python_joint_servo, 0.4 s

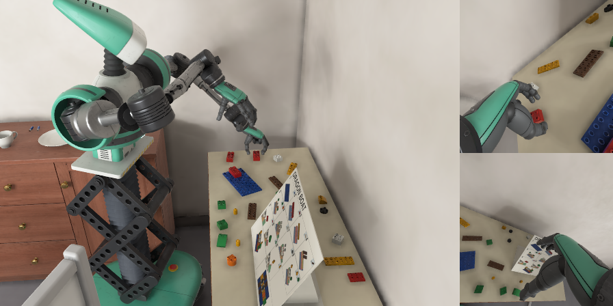R joints 114 22 -88 111 -106 92 -91, 429 41 1136, 0 0 -100, 100 0 0, 96, tips 15 -12 123, 21 106 124, 4 106 125, -13 107 122, -28 104 102. L joints -5 81 -24 107 29 -39 70, 421 442 783, -1 -1 -100, -94 -34 1, 50, tips 15 -14 124, 24 -79 125, 6 -80 125, -10 -41 65, -22 -39 59. Torso joints 290. Base. Camera 719 -1123 1700, -23 84 -50, 97 25 -2
right.servo_j([1.997, 0.378, -1.529, 1.939, -1.855, 1.607, -1.594])
right.gripper.move(0.096)
right.move_thumb(0.015, -0.012, 0.123)
right.move_index(0.021, 0.106, 0.124)
right.move_middle(0.004, 0.106, 0.125)
right.move_ring(-0.013, 0.107, 0.122)
right.move_little(-0.028, 0.104, 0.102)
left.servo_j([-0.095, 1.412, -0.424, 1.861, 0.513, -0.684, 1.218])
left.gripper.move(0.050)
left.move_thumb(0.015, -0.014, 0.124)
left.move_index(0.024, -0.079, 0.125)
left.move_middle(0.006, -0.080, 0.125)
left.move_ring(-0.010, -0.041, 0.065)
left.move_little(-0.022, -0.039, 0.059)
torso.move(0.290)
base.move(0.000, 0.000, 0.000)

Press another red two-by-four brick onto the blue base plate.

left.servo_j([-0.138, 1.503, -0.457, 1.724, 0.661, -0.421, 1.043])
left.gripper.move(0.051)
left.move_thumb(0.015, -0.013, 0.124)
left.move_middle(0.006, -0.079, 0.125)
left.move_ring(-0.010, -0.041, 0.066)
left.move_little(-0.021, -0.039, 0.059)
